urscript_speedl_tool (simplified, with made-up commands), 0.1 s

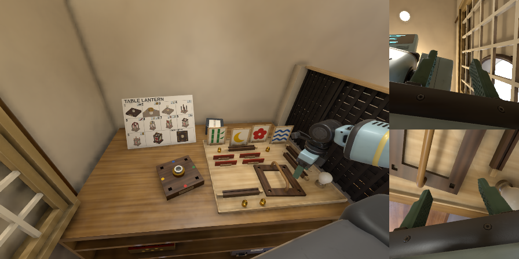R 453 496 405, 1 100 -1, 83 0 55, 72. L -282 406 -74, -19 -87 45, -96 8 -26, 52. Base. Camera 1453, 0 57 82, 100 0 0

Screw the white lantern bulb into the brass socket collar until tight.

right: speedl(in_tool([-0.143, 0.179, -0.001, 0.01, 0.02, -0.04]), a=5)
right: rq_move(88)
left: speedl(in_tool([0.000, 0.000, 0.000, 0.00, 0.00, 0.00]), a=5)
left: rq_move(135)
set_base([0.000, 0.000, 0.00])
